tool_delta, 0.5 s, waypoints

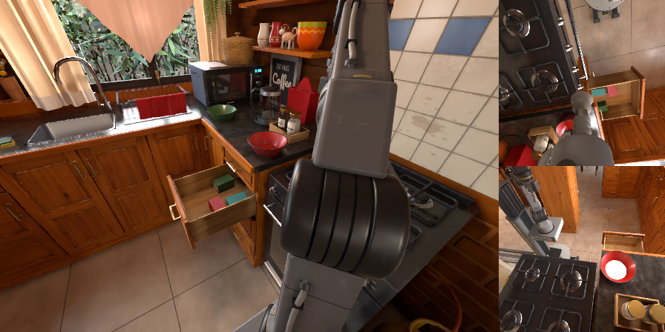R 185 174 418, 0 100 0, -86 0 -51, 40. Base. Camera 884, 0 58 81, 100 0 0

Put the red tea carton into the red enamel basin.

B530500500
